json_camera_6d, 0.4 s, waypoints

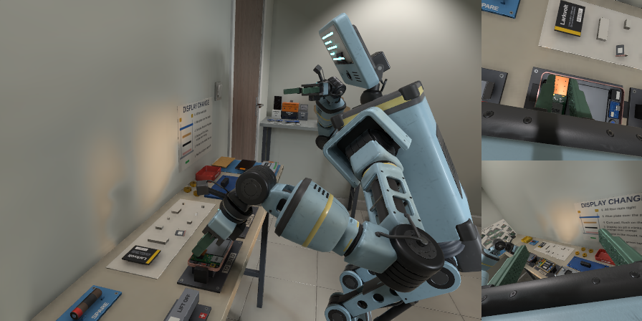R 216 -274 1190, -89 18 -43, -46 -17 87, 110. L -91 197 688, -59 71 38, 25 -28 93, 22. Base. Camera 459, 4 -95 -30
{"right": {"position": [0.216, -0.274, 1.190], "rotation": [-0.078, -0.969, -0.235, -0.457, -0.174, 0.872], "gripper": 0.110}, "left": {"position": [-0.091, 0.197, 0.688], "rotation": [-0.764, -0.645, 0.015, 0.254, -0.280, 0.926], "gripper": 0.022}, "base": [0.000, 0.000, 0.000]}

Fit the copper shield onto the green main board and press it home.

{"right": {"position": [0.216, -0.274, 1.189], "rotation": [-0.078, -0.969, -0.235, -0.457, -0.174, 0.872], "gripper": 0.110}, "left": {"position": [-0.091, 0.200, 0.689], "rotation": [-0.766, -0.643, 0.015, 0.252, -0.278, 0.927], "gripper": 0.019}, "base": [0.000, 0.000, 0.000]}
